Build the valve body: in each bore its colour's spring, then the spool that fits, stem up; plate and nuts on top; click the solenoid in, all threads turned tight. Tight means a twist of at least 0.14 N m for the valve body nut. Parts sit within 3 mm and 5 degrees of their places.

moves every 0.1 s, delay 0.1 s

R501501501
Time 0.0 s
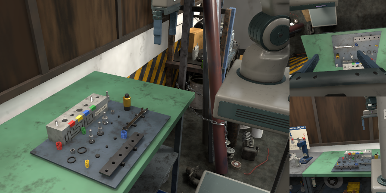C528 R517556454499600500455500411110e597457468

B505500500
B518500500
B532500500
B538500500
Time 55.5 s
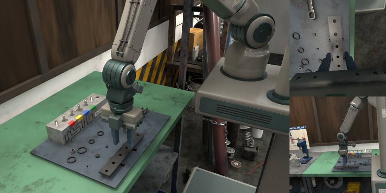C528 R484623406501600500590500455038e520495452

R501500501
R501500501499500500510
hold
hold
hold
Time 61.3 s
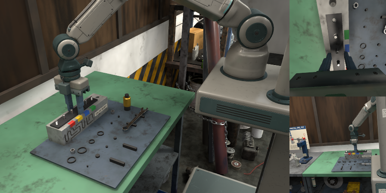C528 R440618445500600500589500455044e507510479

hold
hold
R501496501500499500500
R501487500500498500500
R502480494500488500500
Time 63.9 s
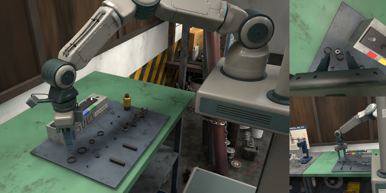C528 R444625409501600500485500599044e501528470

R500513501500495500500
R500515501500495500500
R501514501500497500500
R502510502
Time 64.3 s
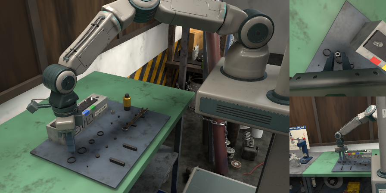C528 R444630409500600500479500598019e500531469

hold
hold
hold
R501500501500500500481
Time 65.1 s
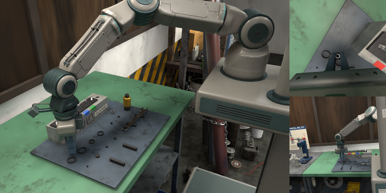C528 R444632409501600500478500598012e499533469

R501488501
R499476503500499500500
R495464507500497500500
R489459513499494500500
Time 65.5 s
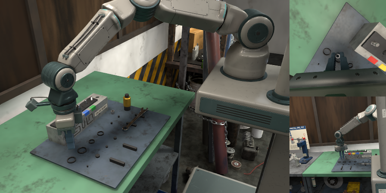C528 R443625409501600500477500597012e500530469

R482460521499490500500
R477470527500487500500
R473482530500486500500
R477495525500488500500
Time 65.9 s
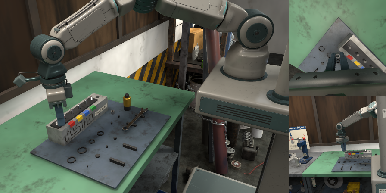C528 R435610418501600500462500593012e501524474

R485504518500492500500
R494507510500495501500
R499505504
hold
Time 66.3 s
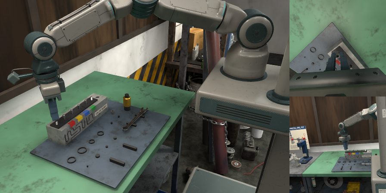C528 R429611424500600500452500588012e500529476

hold
R502501501
R502503501
R503504501
R503505501
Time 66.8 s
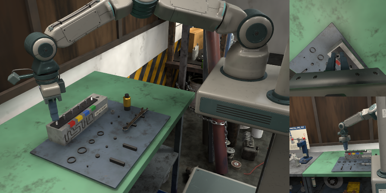C528 R429612424500600500452500588012e500529476

R503505501
R502506501
R501507501
R501505501
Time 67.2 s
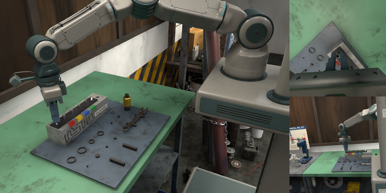C528 R429614424500600500452500588012e500529476

hold
hold
R501503501500523500500e497513484
R501503501500547500500
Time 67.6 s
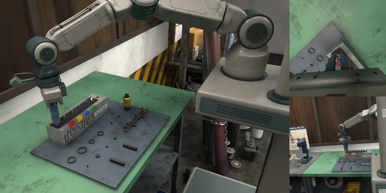C528 R429614424500600500452500588012e500530476

R501503501500557500500
R501503501501558500500
R501503501501558500500
R501503501501558500500
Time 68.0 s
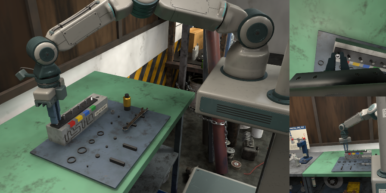C528 R429614424500600500534500594012e501527473

R501502501501558500500
R501502501501558500500e498510479
R501502501501558500500
R501502501500558500500
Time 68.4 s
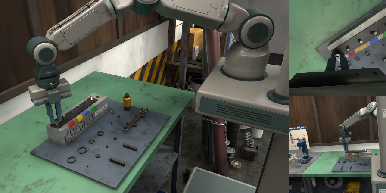C528 R429614424500600500588500548012e501525471

R501502501500558500500
R501502501501558500500
R501502501501558500500
R501502501501558500500
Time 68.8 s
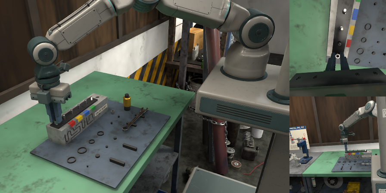C528 R429614424500600500594500467012e502523467

R501502501500559500500
R501502501500559500500
R501502501500558500500
R501502501501558500500
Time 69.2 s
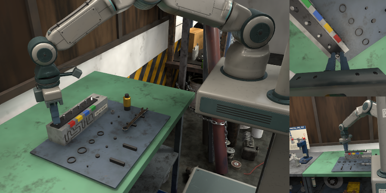C528 R429615424500600500538500407012e504520463

R501502501501558499500
R501502501500558500500
R501502501500558500500e499513482
R501502501501558500500
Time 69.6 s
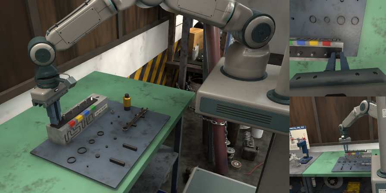C528 R429615424501600500457500410012e505519458

R501502501501558500500
R501502501501558500500
R501502501501558500500
R501502501501558500500
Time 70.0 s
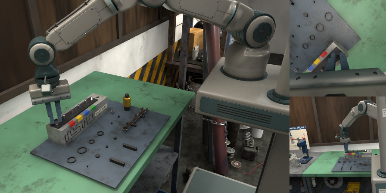C528 R429615424501600500404501472012e506518453

R501502501501557500500
R501502502501557500500
R501502502501558500500
R501502502501555500500
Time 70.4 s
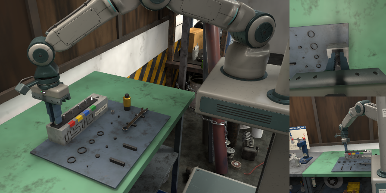C528 R429615424501600499415501553012e508518448

R501502502501542500500
R501502502501527500500
R501502502501520500500e500519484
R502503502501518500500e504523471
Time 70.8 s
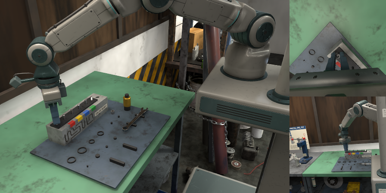C528 R429615424501600500461501592012e509519444

R502503502501518500500e508530460
R502503503501518500500e509538456
R501502502501513501500e507537465
R501502501
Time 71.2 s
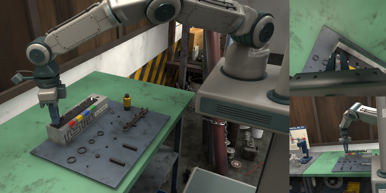C528 R429615424501600499487501599012e513524431

hold
R501502501500500500500
hold
R501502502500500500510
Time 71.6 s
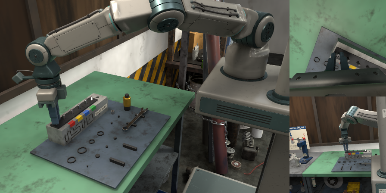C528 R429615424501600500492500600012e514527427

hold
hold
R502500502500485500500
R502500502500463500500
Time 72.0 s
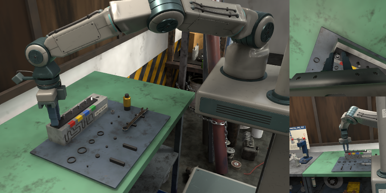C528 R429615424501600500491500600022e514528427

R501500501499448500500
R501499502499443500500
R501499501499442500500e495509504
R502500501499443500500
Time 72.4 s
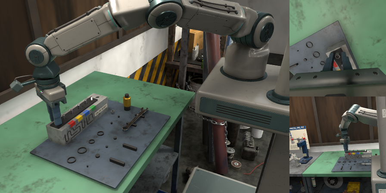C528 R429615424500600500425500567022e513525430

R502501501499443500500
R502500502499443500500
R501500502499443500500
R501500501499442500500
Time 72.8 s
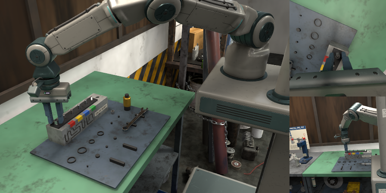C528 R429615424500600500401500489022e512523433

R501500501499442500500
R502499502500443500500
R502500502500443500500
R502501501499443500500e494512503
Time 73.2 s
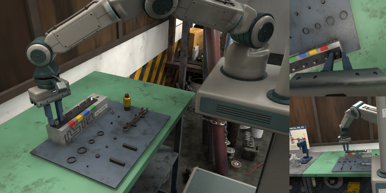C528 R429615424500600500442500419022e511521438

R501500502499443500500
R502500501499443500500
R501500501499443500500
R502501502500443500500
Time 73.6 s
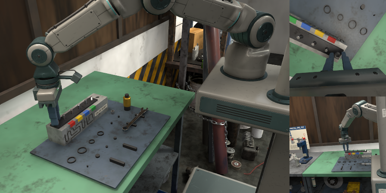C528 R429615424500600500521500402022e510519442

R502500502500443500500
R502500501499442500500
R501500502499442500500
R501501502499443500500
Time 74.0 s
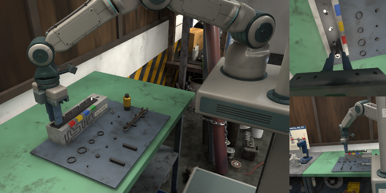C528 R429615424500600500587500451022e508518447

R502500501499443500500
R502501501500443500500e495516499
R502500501500443500500
R502501500499443500500
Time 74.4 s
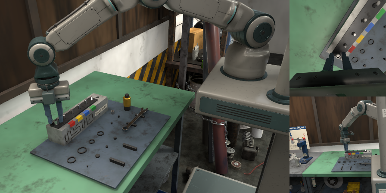C528 R429615424500600500595499531022e507518452

R501500502499443500500
R502501503499443500500
R502500502499443500500
R502500501499443500500
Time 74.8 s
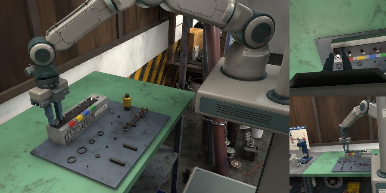C528 R429615424501600500541500591022e505519457

R501500501499457500500
R501501501500479500500
hold
R502500500
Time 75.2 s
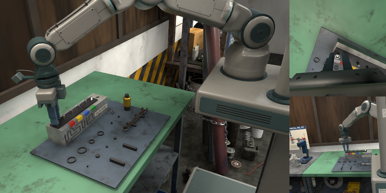C528 R429615424501600500492500600022e504520461

hold
hold
R502500501499500500478
hold
hold
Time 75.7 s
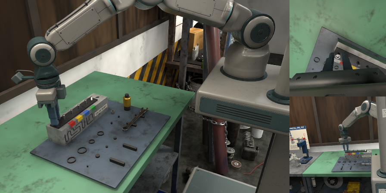C528 R429615424501600500492500600020e504520461

hold
R502501501500506501500
R502501501500526501500
R502501501500546500500
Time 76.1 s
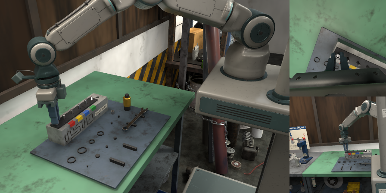C528 R429615424500600500499500600012e504519460

R502501501501555500500
R502501501501557500500e501512475
R502501501500557500500
R502501501500557500500
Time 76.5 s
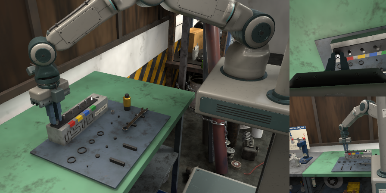C528 R429615424500600500563500577012e505518456

R502501501501557499500
R501501501501557499500
R501501501501557500500
R501501501500558500500
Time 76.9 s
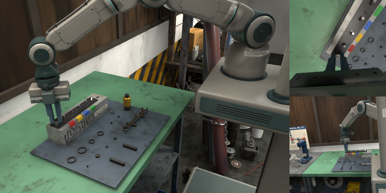C528 R429615424501600500600499505012e507518451

R501501501500558500500
R501501501501557500500
R501501501501557500500e501518478
R501501501501557500500
